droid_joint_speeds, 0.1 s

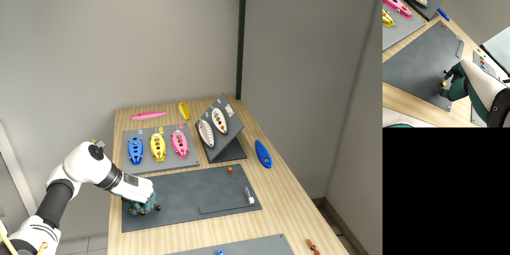R joints -28 25 113 -16 -82 90, 241 -431 16, 0 0 -100, 25 -97 0, 15, tips 15 26 125, 15 68 125, 7 43 74, -10 40 66, -21 39 60. Torso joints 430. Base. Camera -338 -632 646, 84 8 -53, 8 -100 -4

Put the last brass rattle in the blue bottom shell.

[0.00, 0.00, 0.00, 0.00, 0.00, 0.00, 0.92, 0.000, 0.000, 0.000, 0.000, 0.000, 0.000, 0.000, 0.000, 0.000, 0.000, 0.000, 0.000, 0.000, 0.000, 0.000, 0.000, 0.000, 0.000, 0.00]
